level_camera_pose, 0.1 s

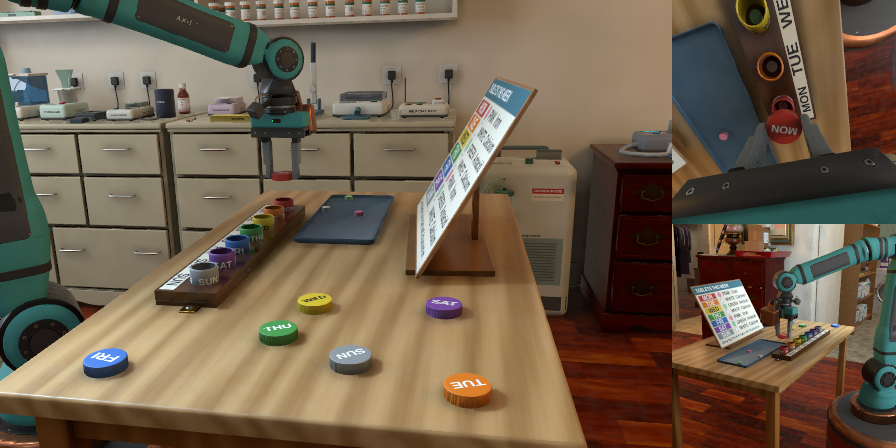R -115 231 1261, 0 100 0, -97 0 24, 45. Camera 1091, -1 26 96, 100 3 0
R471558565500600500403500524045

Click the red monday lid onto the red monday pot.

R471559564500600500403500524035
